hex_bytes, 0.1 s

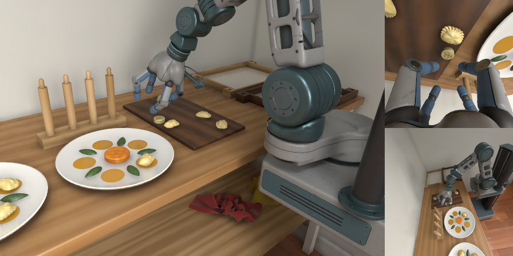R -106 351 881, -44 87 20, -86 -35 -38, 66, tips 0 -43 158, 42 0 158, 0 42 157, -43 0 158. Base. Camera 435, 2 45 89, 100 -4 0

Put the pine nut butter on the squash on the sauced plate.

8087EF819800800800958800800800800800800800800800800800800800800800
